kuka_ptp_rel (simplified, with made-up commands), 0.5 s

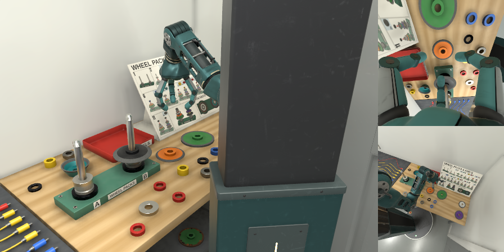R joints -38 -1 126 -18 -90 -157, 358 173 172, -1 0 -100, -99 -15 1, 65, tips 0 -41 148, 35 20 148, -35 20 148. Torso joints 837. Base. Camera -628 198 541, 91 -6 -41, -7 -100 -1

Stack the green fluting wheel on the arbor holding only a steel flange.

PTP_REL {A1 15.01, A2 -0.05, A3 -17.88, A4 5.11, A5 19.47, A6 -3.80}
GRIP(65.2)
